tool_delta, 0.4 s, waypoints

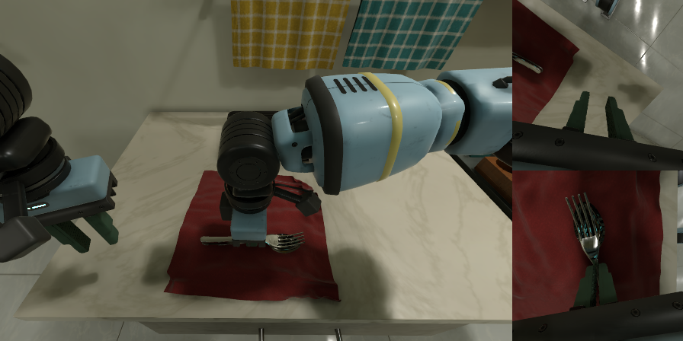R -8 374 201, 1 100 0, -3 0 -100, 6. L -222 282 149, 0 100 0, -94 0 -34, 26. Base. Head 0 45. Camera 1203, 0 71 71, 100 0 0

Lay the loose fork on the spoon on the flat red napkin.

R500500500499500501510 L500500500 B500500500
